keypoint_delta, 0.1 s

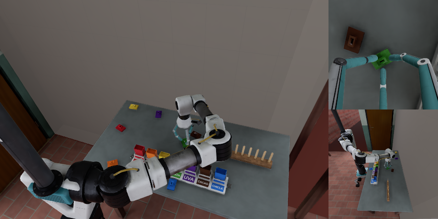R 31 1094 850, 0 100 0, -72 0 -69, 32, tips 0 -22 199, 19 11 199, -20 11 199. Base. Camera 1131, -6 70 71, 100 8 0

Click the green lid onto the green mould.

R500512499503501504497501498t500500500i500500500m500500500 B500500500
